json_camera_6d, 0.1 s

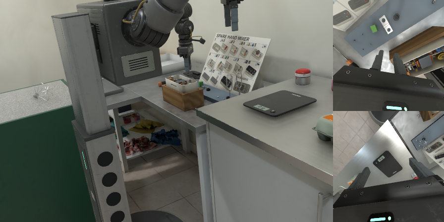R 227 -301 1162, 12 92 36, -2 -36 93, 110. L 112 -219 1705, 12 93 35, -29 37 -88, 29. Base. Camera 568, -12 -92 -36
{"right": {"position": [0.227, -0.301, 1.162], "rotation": [-0.992, 0.119, 0.030, -0.015, -0.361, 0.932], "gripper": 0.110}, "left": {"position": [0.112, -0.219, 1.705], "rotation": [0.949, -0.003, -0.316, -0.292, 0.374, -0.880], "gripper": 0.029}, "base": [0.000, 0.000, 0.000]}

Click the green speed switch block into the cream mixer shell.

{"right": {"position": [0.228, -0.301, 1.163], "rotation": [-0.993, 0.118, 0.029, -0.015, -0.361, 0.932], "gripper": 0.110}, "left": {"position": [0.150, -0.212, 1.736], "rotation": [0.999, -0.043, -0.008, 0.008, 0.360, -0.933], "gripper": 0.029}, "base": [0.000, 0.000, 0.000]}
